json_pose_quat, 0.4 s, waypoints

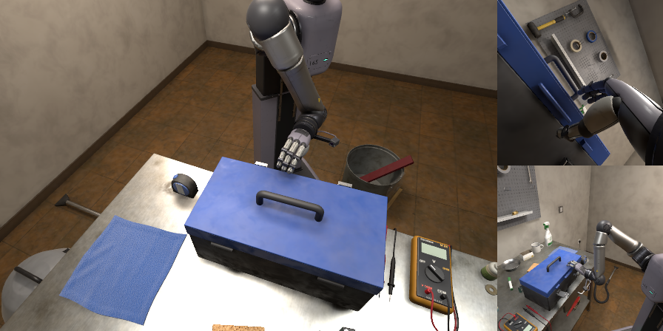R 472 -284 158, 48 -66 -58, 45 -39 81, 68, tips 12 -1 104, 18 80 106, 3 79 105, -10 80 102. Camera 858 -530 693, -62 22 -75, 37 93 -3
{"arm": {"position": [0.472, -0.284, 0.158], "rotation": [0.443, 0.825, 0.332, 0.114], "gripper": 0.068, "thumb": [0.012, -0.001, 0.104], "index": [0.018, 0.080, 0.106], "middle": [0.003, 0.079, 0.105], "ring": [-0.010, 0.080, 0.102]}}

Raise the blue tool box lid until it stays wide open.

{"arm": {"position": [0.478, -0.289, 0.158], "thumb": [0.013, -0.001, 0.105], "middle": [0.003, 0.080, 0.105]}}
